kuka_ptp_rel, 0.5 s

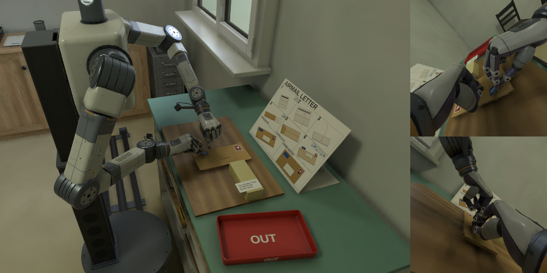R joints -30 14 -39 111 78 41 -80, 359 -70 56, 73 1 -68, 68 1 73, 0, tips 15 39 124, 24 50 125, 6 51 125, -10 42 56, -22 41 51. L joints 69 28 -115 98 -48 3 109, 411 -65 64, 3 -37 -93, -8 93 -37, 0, tips 21 -44 80, 18 -48 125, 7 -44 74, -10 -40 66, -23 -38 59. Torso joints 791. Base. Camera 58 -1005 854, 27 76 -60, 95 -32 2

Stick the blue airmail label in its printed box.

R: PTP_REL {A1 0.21, A2 0.39, A3 -0.47, A4 -1.47, A5 -1.33, A6 0.88, A7 2.11}
L: PTP_REL {A1 -2.09, A2 -0.43, A3 -0.96, A4 0.25, A5 -0.48, A6 -2.24, A7 -1.26}
